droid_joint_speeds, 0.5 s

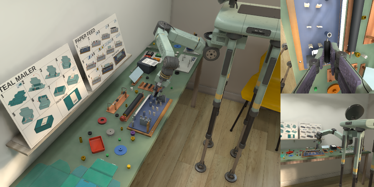R joints -12 111 -89 114 -85 93 35, 446 417 894, 30 -1 -95, 95 0 30, 13. Torso joints 619. Base. Camera 16 1574 1826, 34 -72 -61, -91 -42 0

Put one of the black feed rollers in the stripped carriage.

[-0.16, -0.07, -0.18, -0.06, -0.15, -0.05, 0.09, 0.93, 0.000, 0.000, 0.000, 0.000]
